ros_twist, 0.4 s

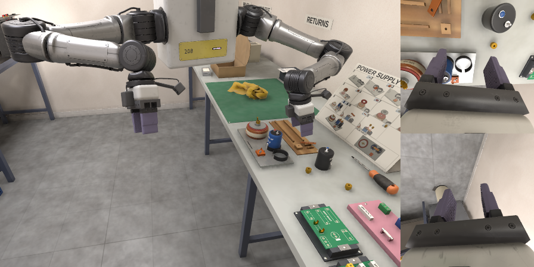R 484 -329 1110, 40 -8 -91, 90 24 37, 46. L 466 220 981, 13 21 -97, 95 -32 6, 68. Base. Camera 1048 -411 1429, -79 33 -52, 38 92 0

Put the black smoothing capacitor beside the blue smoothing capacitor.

right_twist: {linear: {x: 0.000, y: 0.000, z: 0.000}, angular: {x: 0.00, y: 0.00, z: 0.00}}
right_gripper: {position: 0.046}
left_twist: {linear: {x: 0.166, y: 0.115, z: -0.017}, angular: {x: -0.45, y: 0.20, z: 0.76}}
left_gripper: {position: 0.068}
cmd_vel: {linear: {x: 0.000, y: 0.000}, angular: {z: 0.000}}
